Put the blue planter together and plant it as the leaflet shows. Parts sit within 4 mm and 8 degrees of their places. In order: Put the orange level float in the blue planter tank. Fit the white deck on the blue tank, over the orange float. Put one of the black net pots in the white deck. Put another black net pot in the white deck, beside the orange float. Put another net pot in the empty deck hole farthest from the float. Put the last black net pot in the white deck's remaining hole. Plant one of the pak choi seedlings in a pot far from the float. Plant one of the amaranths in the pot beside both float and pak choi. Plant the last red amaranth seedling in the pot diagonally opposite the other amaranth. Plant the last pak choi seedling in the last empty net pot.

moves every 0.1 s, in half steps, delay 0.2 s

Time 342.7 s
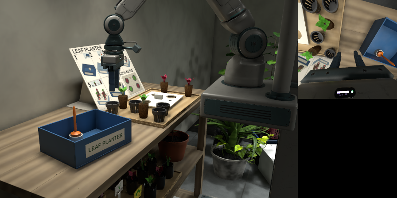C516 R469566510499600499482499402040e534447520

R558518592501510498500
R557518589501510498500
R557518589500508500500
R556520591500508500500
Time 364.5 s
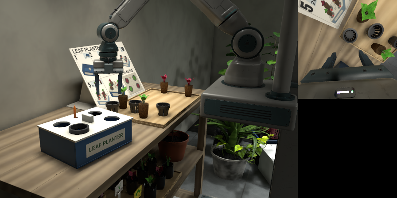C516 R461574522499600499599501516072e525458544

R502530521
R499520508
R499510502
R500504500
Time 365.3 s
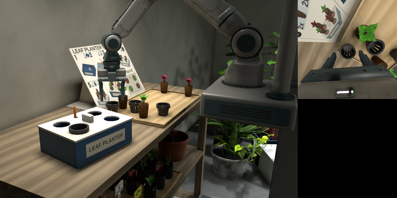C516 R462584532499600499599501515072e523462549

R501518498501500498497
R501522498
R502520501502500501497
R502516501
R501510498500500500497
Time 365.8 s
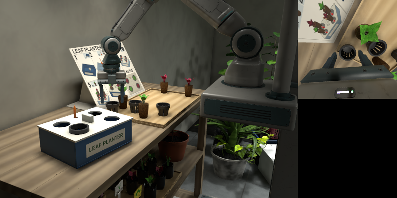C516 R462587532500600500599500515069e521464549

R500504500
R500500500500500500497
hold
R500500500500500500497
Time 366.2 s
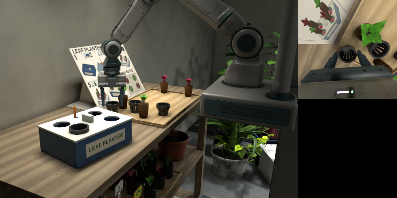C516 R462589532499600500599501515063e520466548

hold
R500500500500500500497
R500500500
hold
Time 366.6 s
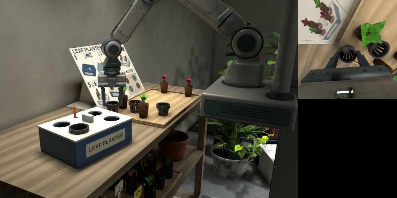C516 R463589532499600500599501515057e520466548

hold
hold
R500488496
R497472488
R489456466
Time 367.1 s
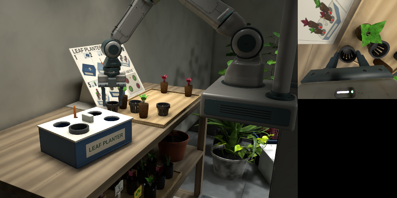C516 R463589532500600500599500515056e520466548

R482446446
R477442428
R475444419
R471446417
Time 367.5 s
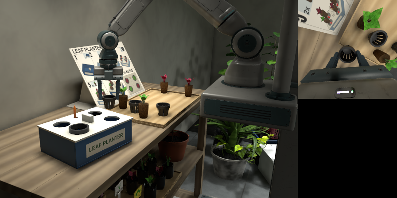C516 R460579523499600500599501515056e522462545

R472448415
R473452413
R471456413
R469458412
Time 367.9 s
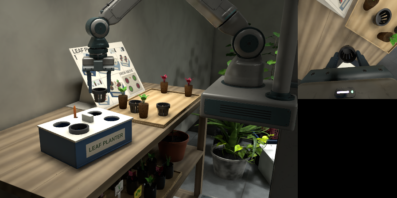C516 R453567504500600500599500515056e521460535

R470460410
R471464408
R471468408
R469474407
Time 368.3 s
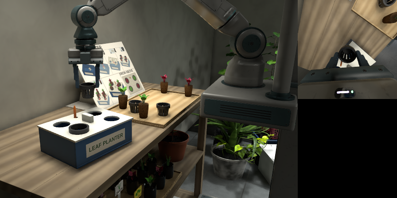C516 R447558485500600500599500515056e518463525

R468482405
R468498405
R470516410
R477538428
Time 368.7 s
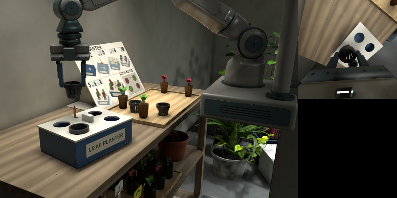C516 R440553464500600500599500515056e513471511

R484554453
R491550476
R497538492
R501524498
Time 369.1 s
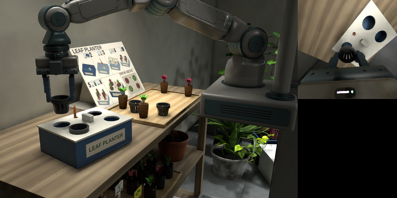C516 R435562451500600500599500515056e508486498

R502514501
hold
hold
hold
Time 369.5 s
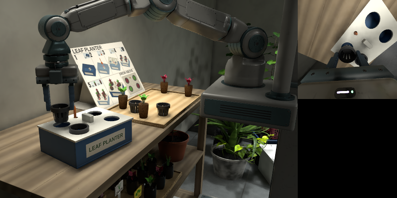C516 R435567450500600500599500515056e507489497

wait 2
R500512500
R499524502
R499536502
R500542500498502499500
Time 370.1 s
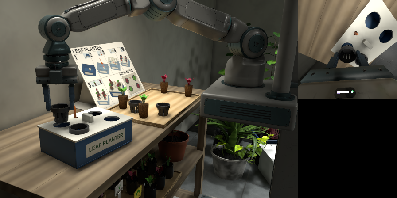C516 R435568450500600500599500515056e507489497

R500536500
R499524502500500500500
R500516500
R503510499
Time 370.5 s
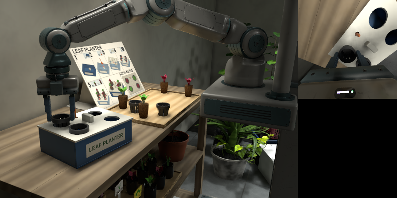C516 R435576450500600499599500514056e506493497

R500504500
R499500502500500500513
hold
hold
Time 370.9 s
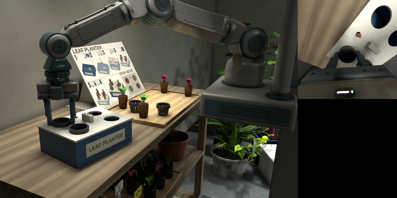C516 R435578450500600500599500514056e506495497

hold
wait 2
R501486503
R505470509
R516452527500502500500
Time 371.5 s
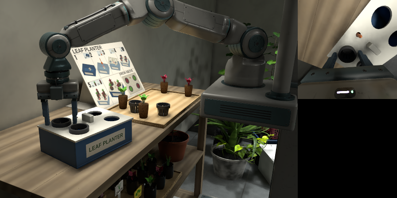C516 R435578450500600500599500515069e506495497

R528444550500502500503
R541448571500504500500
R548458583
R551470586500504500500
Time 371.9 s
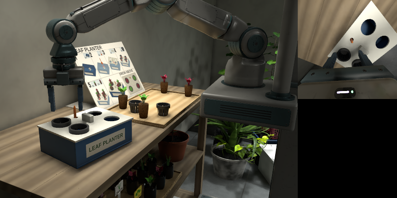C516 R439568458500600500599500513072e508483503

R550476588
R552482589501504498500
R552486589
R551492591501504498500
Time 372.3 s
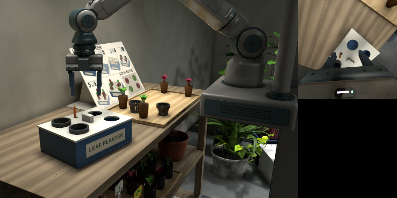C516 R451562477499600500599501511072e517465517

R551496591
R551500591500504500500
R552502589500504500500
R552508589501504498500
